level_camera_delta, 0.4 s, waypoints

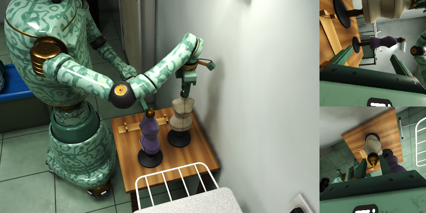R 122 770 801, 0 100 -1, 11 -1 -99, 36. L -63 965 920, 38 2 -92, -31 -94 -15, 110. Base. Camera 1093, 2 74 68, 100 -3 0

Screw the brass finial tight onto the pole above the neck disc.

R500500500500465500464 L500500500 B500500500
